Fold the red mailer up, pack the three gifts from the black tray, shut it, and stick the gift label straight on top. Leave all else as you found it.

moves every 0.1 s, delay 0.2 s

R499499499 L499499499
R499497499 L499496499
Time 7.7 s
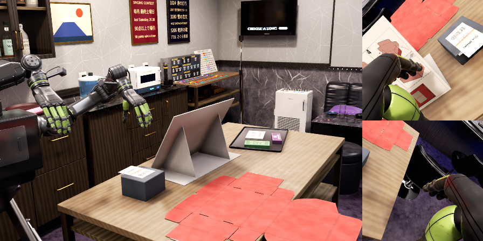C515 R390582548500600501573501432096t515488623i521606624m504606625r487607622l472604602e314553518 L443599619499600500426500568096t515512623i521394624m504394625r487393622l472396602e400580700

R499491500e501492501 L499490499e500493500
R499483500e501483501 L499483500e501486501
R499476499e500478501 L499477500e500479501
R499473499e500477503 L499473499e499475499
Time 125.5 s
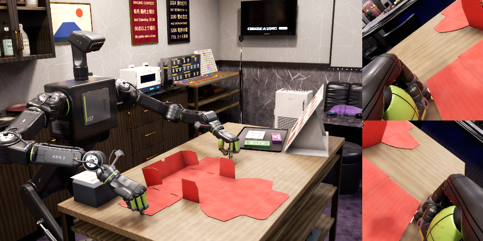C515 R459647522525597506587481455000t521544581i518546624m506544574r490540566l478538560e352595538 L545647640511594467431531565000t521456580i517452624m506457574r490460566l477461559e481617734

R504499509510498496500i500503501 L494499493492501509500
R504494509508499497500i500502501 L493494493494502506500i499498501
R505488511506499498500 L492488492495502504500
R506484513504498498500 L491484490496501503500i499497501e504495498
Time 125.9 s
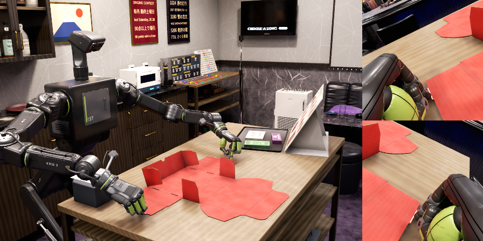C515 R459647522532592522586482452000t521544581i517547624m506544574r490540566l478538560e350596538 L545647640498589455426529561000t521456580i517454624m506457574r490460566l477461559e480618735

R508482516503498498500i499504501 L489483487
R511483519 L487484484
R510484516i499504501e508493498 L489486484
R510485516i499505502e507495499 L488485483
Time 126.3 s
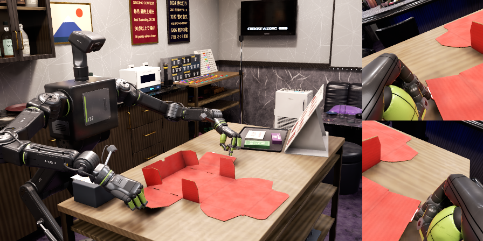C515 R460641524534590527586482451000t521544581i517547624m506544574r490540566l478538560e349595538 L544641639495587451425529560000t521456580i517453624m506457574r490460566l477461559e481616735

R509488516500500500500e509497499 L487488483i499497501
R508492515499500501500e508498499 L489490485501501500500
R506493510i500502501 L492493491
R503496507 L494496495
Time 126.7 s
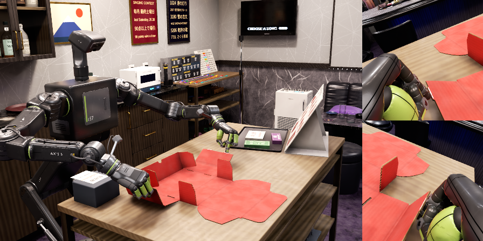C515 R465635530534590528586482452000t521544581i517550625m506544574r490540566l478538560e352592538 L540636633494587451426529561000t521456580i517452624m506457574r490460566l477461559e483615733

R498500500 L499501502500500499500
R491503490499499500500i500500499 L506504511
R486505482497500501500 L512506519502501498500i500501500
R484505479496500502500 L514505523503501497500
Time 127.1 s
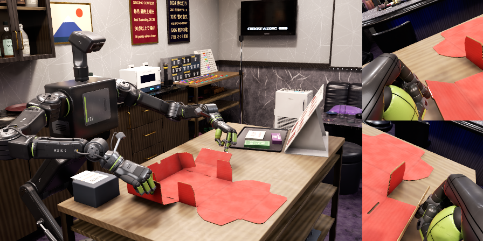C515 R466634531533590526586482452000t521544581i517551625m506544574r490540566l478538560e353592538 L538634632495588452426529561000t521456580i517450625m506457574r490460566l477461559e483615732

R487497484493500503500 L511497519505500495500i500501499
R492483491490500504500 L506484511507499493500i500501500
R500472502490500504500i500502501 L499472500508500492500
R508467513490500504500 L491466488508500492500
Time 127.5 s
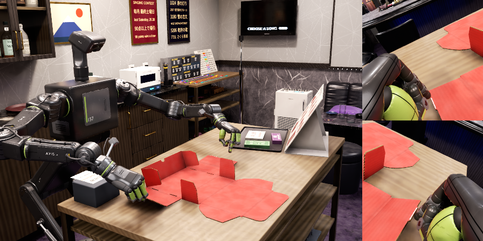C515 R459636523530593521586482453000t521544581i517547624m506544574r490540566l478538560e349591538 L544636639499590456428529563000t521456580i517452625m506457574r490460566l477461559e483613735

R513469519491500503500i500501500 L486468481506500494500
R513475520494500502500 L486475481504500496500
R509484515497500502500 L489485487503500497500
R504492508i500499500 L494493494
